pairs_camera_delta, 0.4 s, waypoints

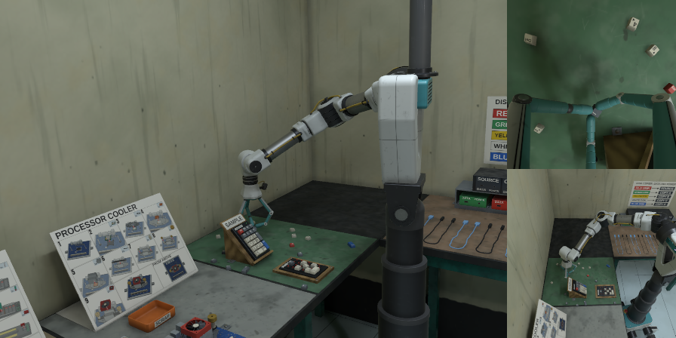R 0 251 1881, 6 97 24, 31 21 -93, 10, tips 0 -5 166, 14 7 168, -14 6 168. Base. Camera 724, -6 -97 -24

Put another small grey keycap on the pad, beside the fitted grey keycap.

position x=+49 y=-15 z=-50 rotation rx=-1.3 ry=-16.5 rz=-4.2 grip=-10 thumb thumb_x=+0 thumb_y=+0 thumb_z=+0 index index_x=-4 index_y=-1 index_z=-1 middle middle_x=+3 middle_y=+0 middle_z=-1 | base forward=+0 left=+0 turn_left=+0.0
